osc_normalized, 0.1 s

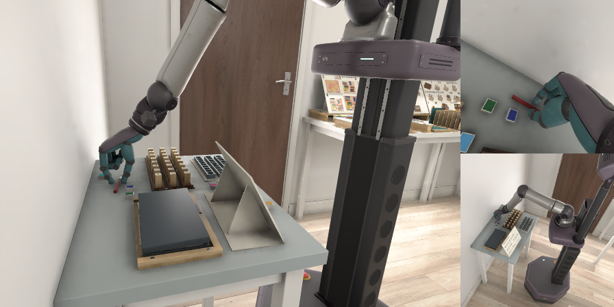R 641 -221 19, 0 0 -100, 94 -35 0, 4, tips 15 33 125, 16 61 126, 6 43 73, -10 40 64, -22 40 58. Base. Camera 774 505 300, -52 -81 -28, -85 53 5

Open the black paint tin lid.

[0.002, 0.001, 0.043, 0.000, 0.000, 0.000, 0.92, 0.000, 0.000, 0.000, 0.000, 0.000, 0.000, 0.000, 0.000, 0.000, 0.000, 0.000, 0.000, 0.000, 0.000, 0.000, 0.000, 0.000, 0.000]
